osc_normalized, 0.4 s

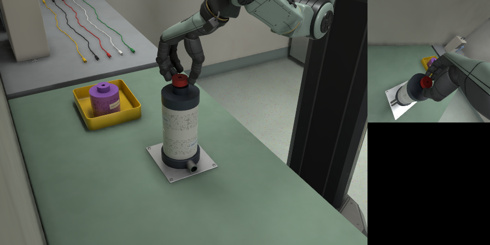R 583 -168 1070, 0 -1 -100, 14 -99 1, 36, tips 15 30 148, 28 86 150, 5 84 150, -16 80 146. Camera 1242 374 1516, -64 -52 -56, -63 78 0

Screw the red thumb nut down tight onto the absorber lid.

[-0.133, 0.041, 0.330, -0.169, -0.038, 0.228, -0.18, 0.016, -0.078, 0.001, -0.004, 0.082, -0.001, 0.006, 0.087, 0.000, 0.000, 0.093, 0.000]
